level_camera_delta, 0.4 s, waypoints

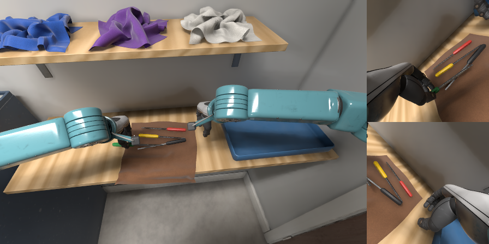R 68 428 362, 0 100 0, -18 0 98, 30, tips 15 24 124, 21 69 125, 4 70 125. L -184 445 319, 0 100 0, 8 0 -100, 7, tips 15 -34 124, 21 -55 126, 4 -57 125. Base. Camera 490, 0 74 67, 100 0 0

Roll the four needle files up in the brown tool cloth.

R500500500500500500499t500500500i500500500 L547501490500503500493t501492498i499506497m500501500 B500500500
